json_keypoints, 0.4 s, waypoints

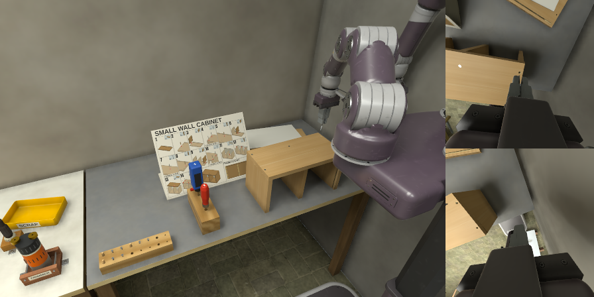R 384 -274 1123, -1 0 -100, -20 -98 0, 0. L 500 -90 1067, 0 0 -100, 1 -100 0, 6. Base. Camera -327 683 1659, 77 -29 -57, -36 -93 -2
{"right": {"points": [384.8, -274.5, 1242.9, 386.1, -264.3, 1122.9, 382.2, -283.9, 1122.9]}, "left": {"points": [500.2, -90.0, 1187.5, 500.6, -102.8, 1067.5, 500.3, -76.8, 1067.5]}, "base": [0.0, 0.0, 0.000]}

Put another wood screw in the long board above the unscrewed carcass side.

{"right": {"points": [385.1, -274.7, 1242.8, 386.5, -264.7, 1122.8, 382.5, -284.3, 1122.8]}, "left": {"points": [495.7, -91.4, 1177.5, 496.1, -100.2, 1057.4, 495.9, -80.2, 1057.6]}, "base": [0.1, 0.3, 0.000]}
